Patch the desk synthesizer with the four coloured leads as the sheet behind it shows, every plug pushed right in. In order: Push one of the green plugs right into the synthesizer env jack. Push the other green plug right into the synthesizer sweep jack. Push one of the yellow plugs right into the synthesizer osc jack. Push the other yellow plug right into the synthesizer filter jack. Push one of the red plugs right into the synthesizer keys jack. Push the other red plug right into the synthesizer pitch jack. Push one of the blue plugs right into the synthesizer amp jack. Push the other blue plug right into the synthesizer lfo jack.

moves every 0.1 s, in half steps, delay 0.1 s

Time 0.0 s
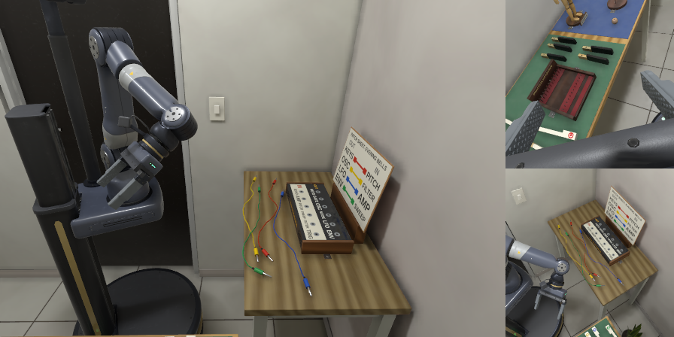C528 R421591379435557449440504580110e403520461

hold
B505498500
B517493500
B530487500
B537484500
B533485500
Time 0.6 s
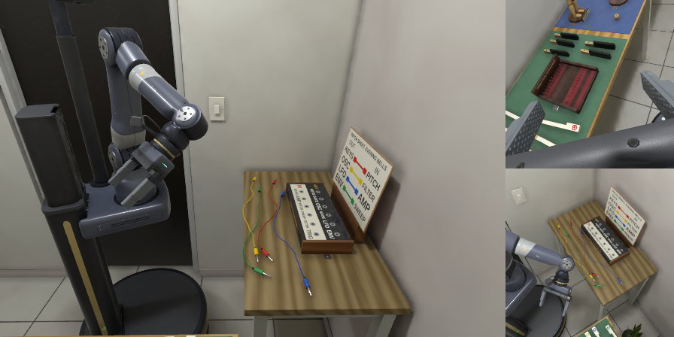C528 R430591380436557449440504580110e410520462

B522491500
hold
hold
hold
hold
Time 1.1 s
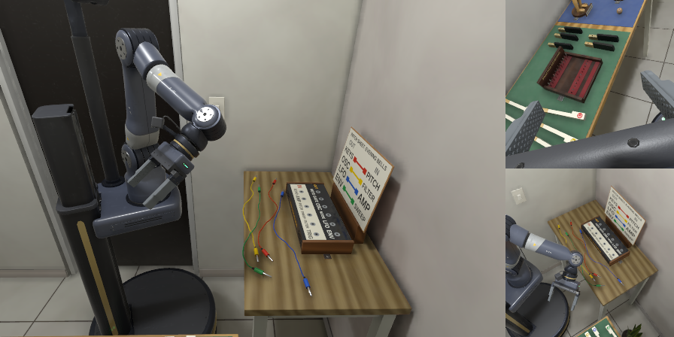C528 R438591380435557449440504580110e421520462

R503500501
hold
hold
hold
R500504500
R500514500e500514500
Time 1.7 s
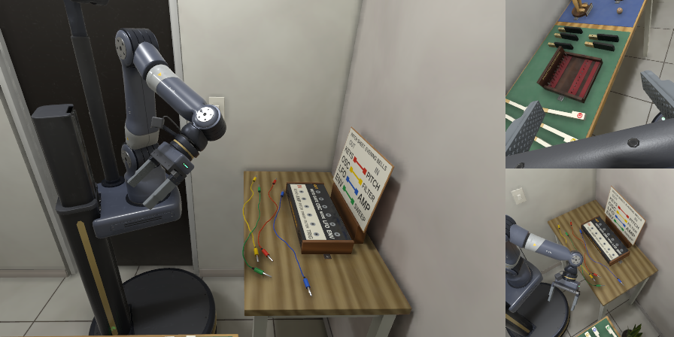C528 R438591380435557449440504580110e421520462

R500524500e498526501
R498532501e498536501
R498540501e500538500
R501550502e503542498
R501548502e503542498
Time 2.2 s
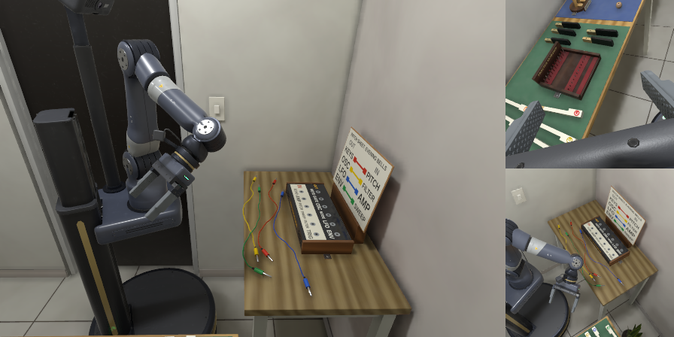C528 R438600380435557449440504580110e421527462

R500542500e500542500
R500542500e500542500
R500540500e500542500
R498540501e500540500
R498538501e498540501
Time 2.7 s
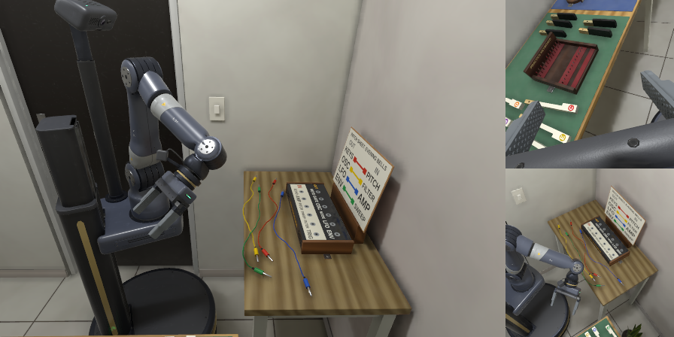C528 R438612380435557449440504580110e421539462

R500540500e500540500
R501540502e500540500
R501540502e500540500
R500538500e498540501
R500538500e500540500
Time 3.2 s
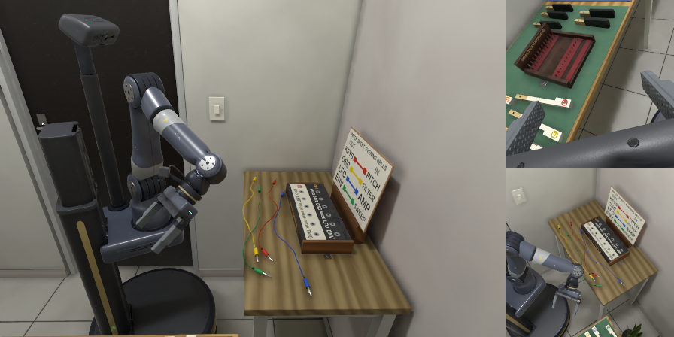C528 R438623380435557449440504580110e421550462

R500540500e500540500
R500542500e500542500
R498540501e498542501
R498538501e498542501
R500542500e500542500
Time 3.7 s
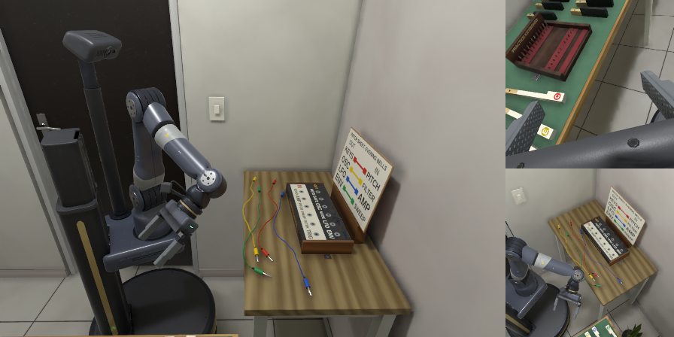C528 R438634380435557449440504580110e421561462

R501540502e500542500
R501540502e498542501
R500534500e497542502
R500526500e497536502
R500516500e497522502
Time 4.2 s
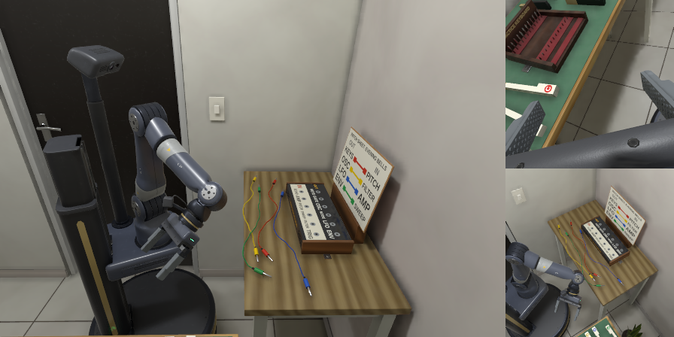C528 R438644380435557449440504580110e421572462

hold
hold
hold
hold
R502502503500500500460
R521504516501504495460
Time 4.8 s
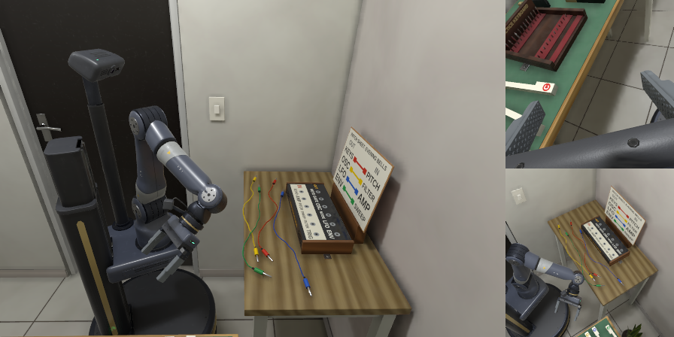C528 R438646380435557449440504580110e421575462

R544508527501508486460
R563510539501518467460
R570512547505530450460
R573510550507534440460
R575508548506534439460
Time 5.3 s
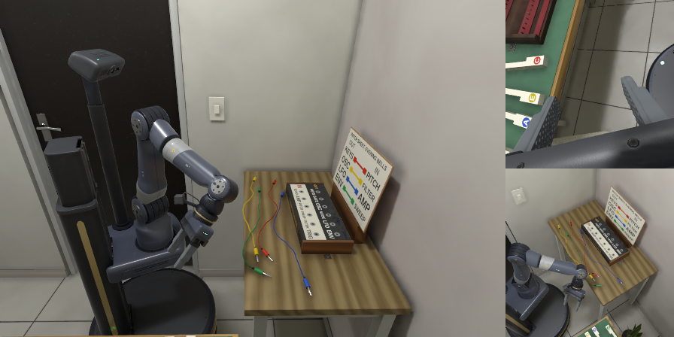C528 R453648389447575460458517589065e422575463

R575506548506536439466
R577506547506536439500
R576504546507534440500
R577504543507534440500
R578506542506536439500
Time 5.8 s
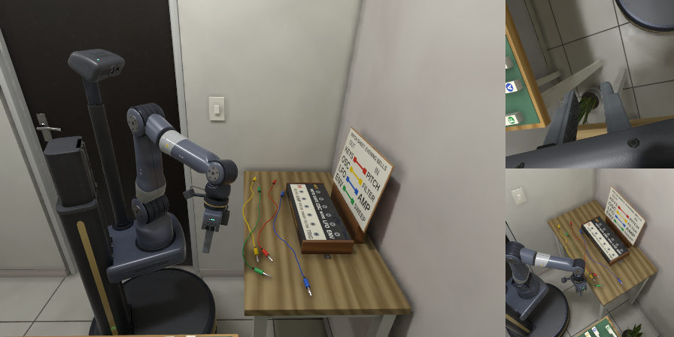C528 R473650402485596475501525597027e418574467

R580510541505536437500
R578514538505536437500
R577520531507534440500
R574534523505530446500
R565544512504526456500
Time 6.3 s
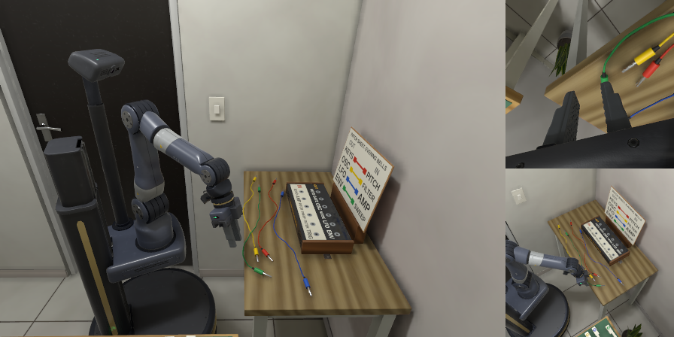C528 R495654411531592476542509590027e411573472

R545546506503516473500
R525538499500506488500
R511522496
R503508498
hold
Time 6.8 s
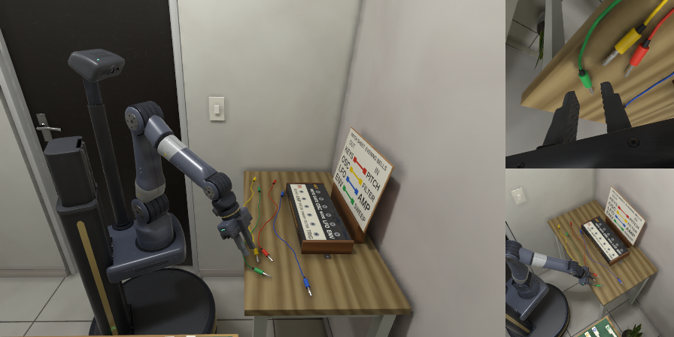C528 R504663412544586473551500586027e415574469

hold
R509512488
R518526475502498499500
R522538471
R521544476500498500500
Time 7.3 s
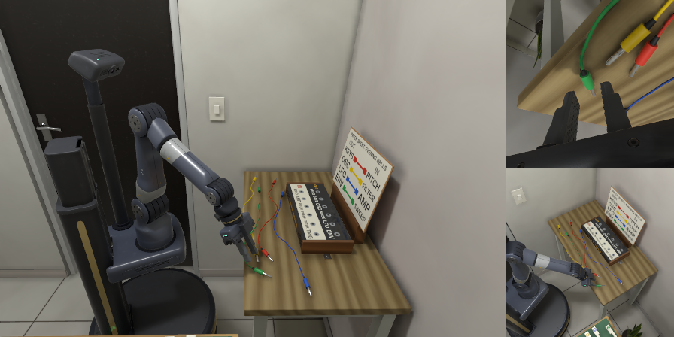C528 R506667408544586474551500586027e419574467

R520542486
R515534491
R512526493
R509520495
R505512497
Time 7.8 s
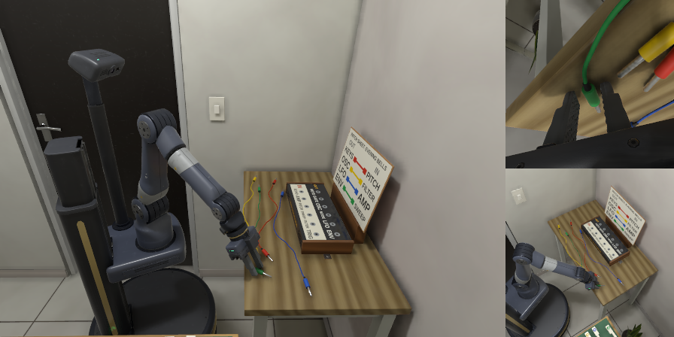C528 R510677405544586475550500587027e428577460

hold
R503508498500500500473
hold
hold
hold
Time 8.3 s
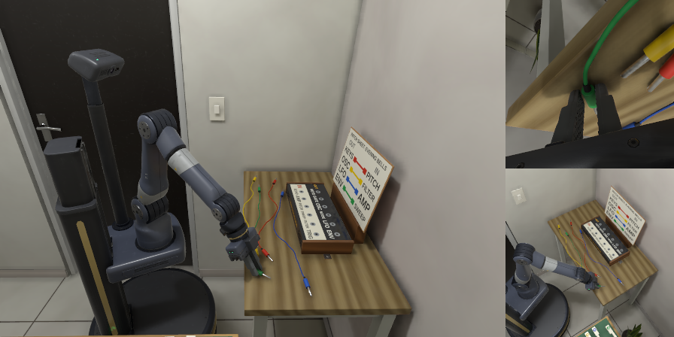C528 R510677404544586474550501586013e428577460

R505508504
hold
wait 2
R506486506
R512462509500498500500
R521432516491488505500
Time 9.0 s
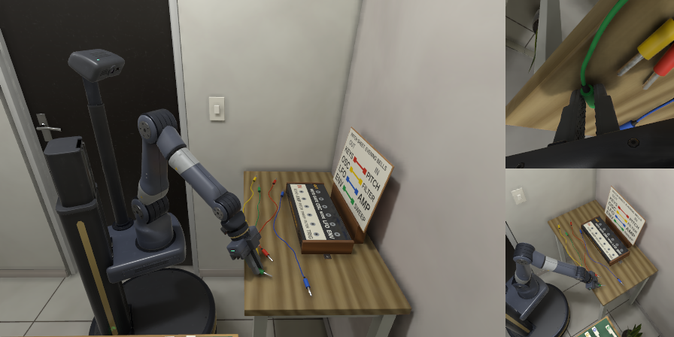C528 R511675405544586474550500587013e428577460

R531416521481476511500
R538420524467460519500
R540434525457448525500
R543444526452444529500
R547448528450442530500
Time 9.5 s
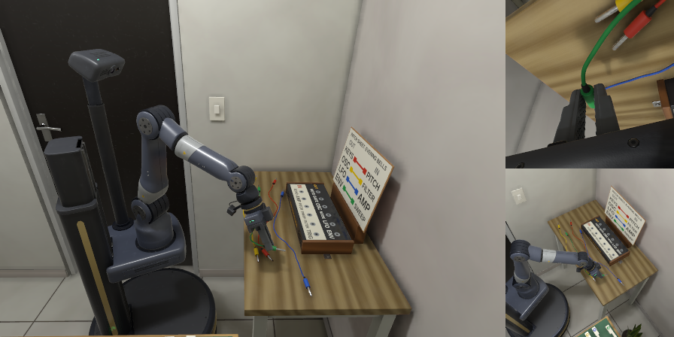C528 R521655411540585465516531594013e426576466

R548452530450442530500
R550454533450442530500
R551458535450442530500
R554460536452442529500
R555462537451442527500
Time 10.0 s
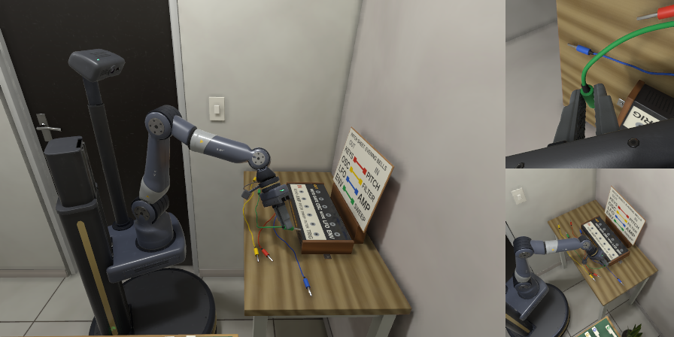C528 R535643419540576449457565562013e431577469

R555462542451442527500
R554466545450442530500
R553466546450442530500
R552468548452442529500
R551468551452442529500
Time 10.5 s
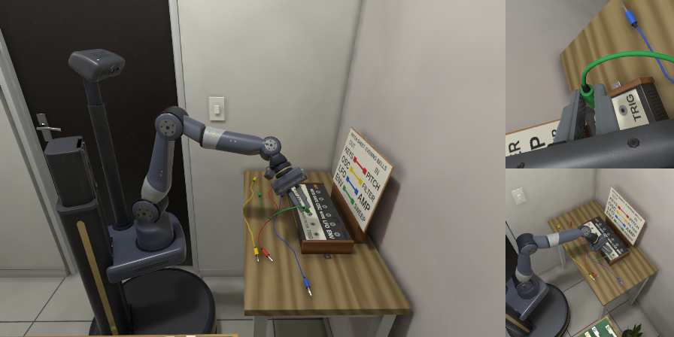C528 R550633431551563441421561496013e437578473

R549470552452442529500
R549474555452442529500
R549476559452440529500
R547482563454442527500
R545492569460452523500
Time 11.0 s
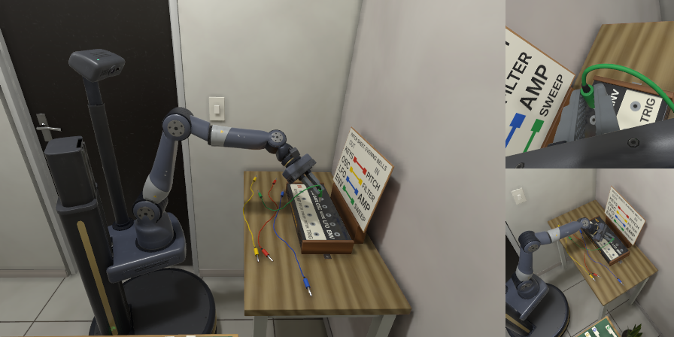C528 R564626447566553447429522433013e441580476

R541506566471464517500
R532514551483480510500
R522518529492492502500
R509512511
R501504502
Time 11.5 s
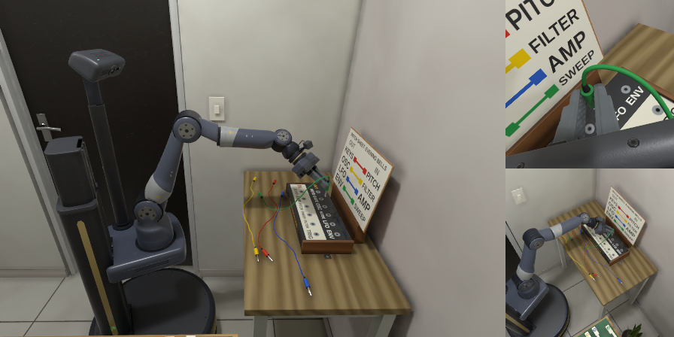C528 R573629460571551452445500417013e448583480

hold
hold
hold
hold
R496496498
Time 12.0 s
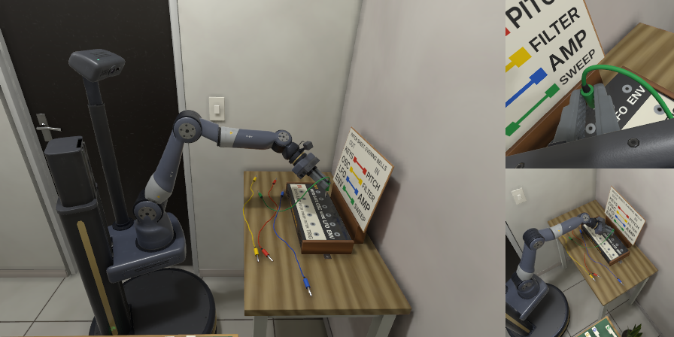C528 R573629460572551453445500417013e448583480

hold
hold
hold
R505502481
R513504462
R518506452
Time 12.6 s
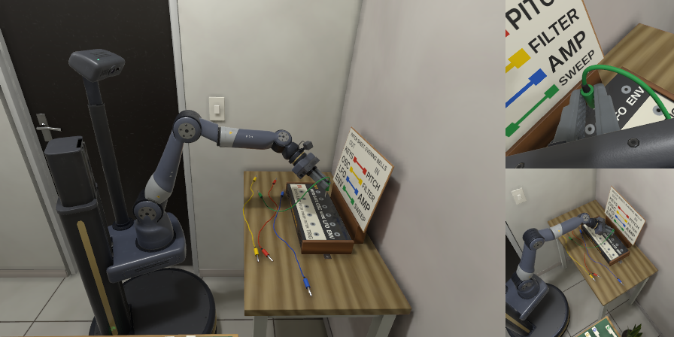C528 R573629458571551452445500417013e448583480

R519508449
R519512449
R519514449
R518524452
R515532459
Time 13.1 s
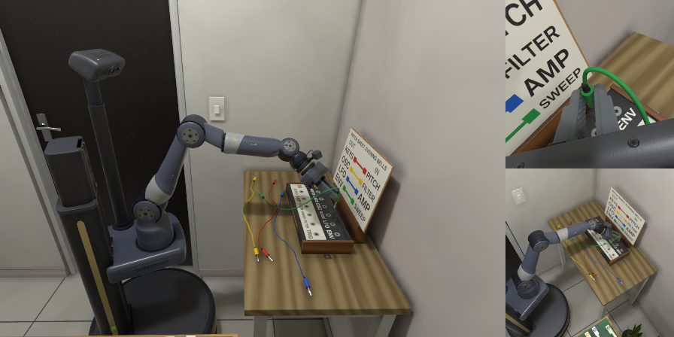C528 R578632444571552452445500417013e453586475

R509542469
R506548478
R505552488
R501552495
R499542498
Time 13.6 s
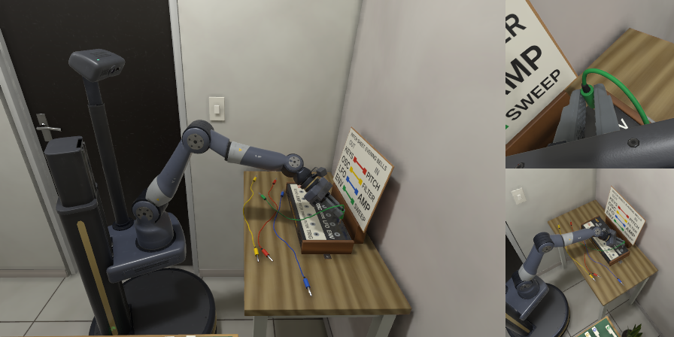C528 R581644437571551453445500417013e458590472

R497532499
R497524499
R497520499
R497518499
R498516501
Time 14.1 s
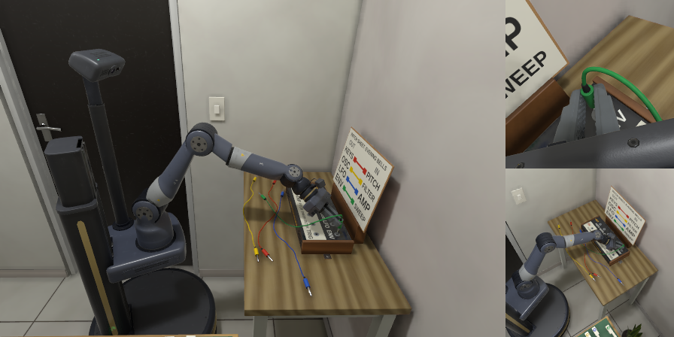C528 R581653437572552453445500417013e461592472

R498514501498500501500
hold
hold
R499512498
R499526498
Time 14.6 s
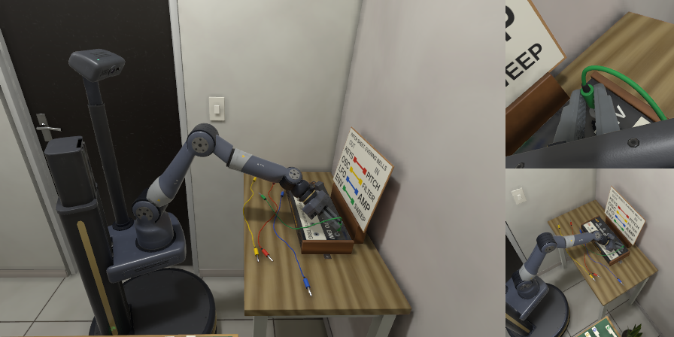C528 R581656437571551452445499417013e462592472

R499534498
R501538497502500503500
R501544497504500507500
R502540496504500507500
R502534496
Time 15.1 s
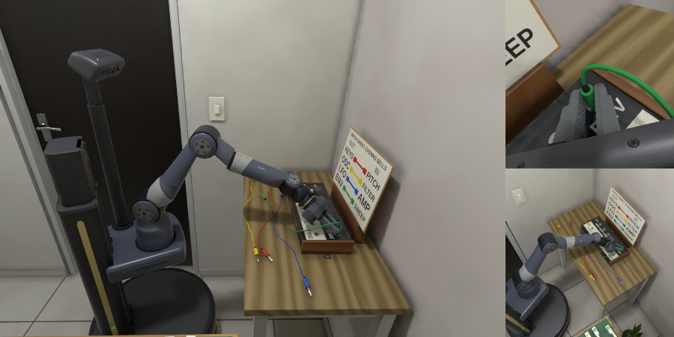C528 R581661437572551453445500416013e464594472

hold
hold
hold
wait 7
R500516496502500503500
R498504497501500502514
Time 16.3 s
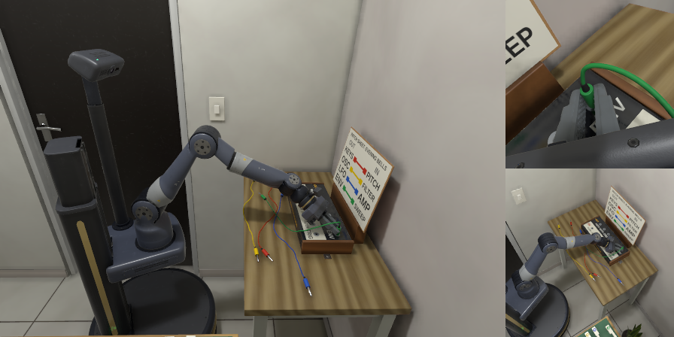C528 R581661437572551453445500416013e464594472

R498502497
R499498498
hold
R495494503
R483484510
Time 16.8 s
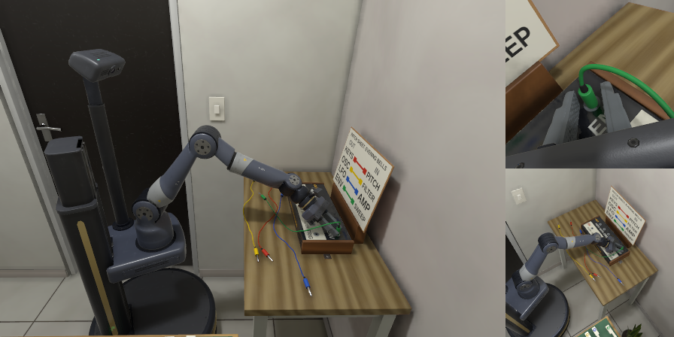C528 R581662437572551453445500416027e463594471

R467468519
R456442531504502502500
R448426538510506508500
R439426550525512518500
R432442561538516529500
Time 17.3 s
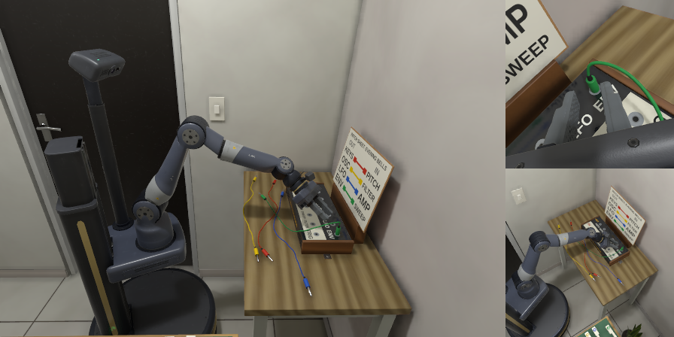C528 R571648444568557453442502418027e453586474

R427456573546518535500
R422466584549520540500
R418478590551520542500
R416486594552522541500
R414498595552522541500
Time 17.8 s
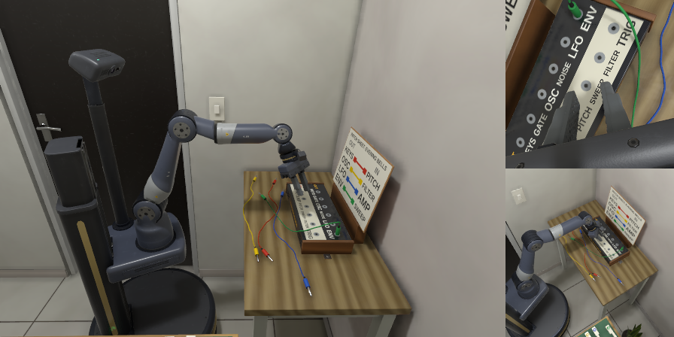C528 R551639465537590476426513434027e445582477

R415508592551522542500
R418520590549522540500
R420530592551522542500
R426540588549522540500
R435550583548522539500
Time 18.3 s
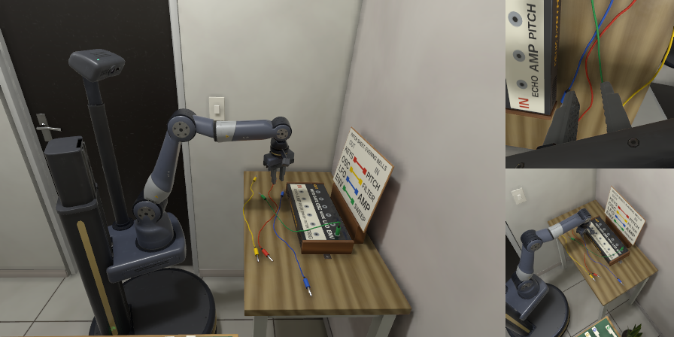C528 R530643491501598518411509456027e444582478

R447558571540518532500
R461562556527512521500
R473556537513506511500
R486540520505502504500
R493522509
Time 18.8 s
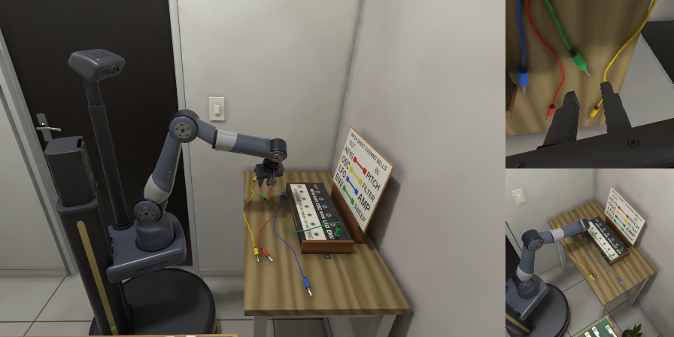C528 R519658506485589543405500468027e446582478

hold
hold
hold
R514514496500494500500
R525532495500486500500
